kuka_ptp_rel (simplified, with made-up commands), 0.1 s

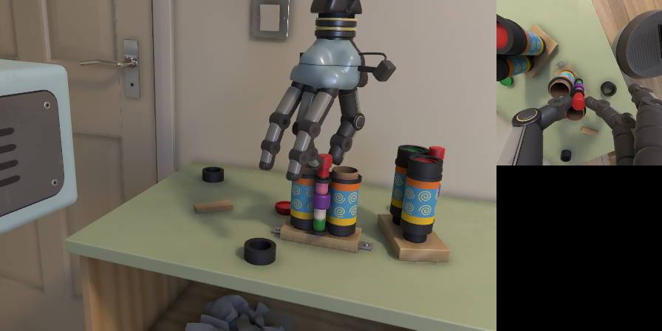R joints -21 48 -42 108 46 43 159, 684 -115 942, -1 -1 -100, -90 43 0, 20, tips 0 -24 176, 30 95 176, 0 19 178, -30 95 176. Torso joints 581. Camera -14 -318 1144, 86 42 -30, 44 -90 3

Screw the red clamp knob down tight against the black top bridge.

PTP_REL {A1 -0.26, A2 0.11, A3 -0.15, A4 -0.09, A5 -0.15, A6 0.07, A7 0.40}
GRIP(19.3)
